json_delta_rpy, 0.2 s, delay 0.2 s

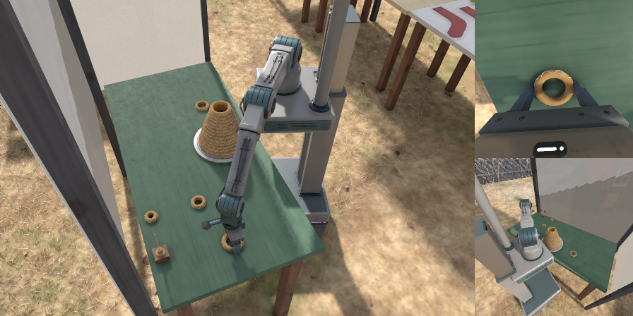R 296 646 14, -1 0 -100, 34 -94 0, 78. Base. Camera 293 1309 1207, -2 -66 -75, -100 3 0

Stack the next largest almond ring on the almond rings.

{"arm": {"position": {"x": 2.1, "y": -28.3, "z": 25.0}, "grip": 0.68}}
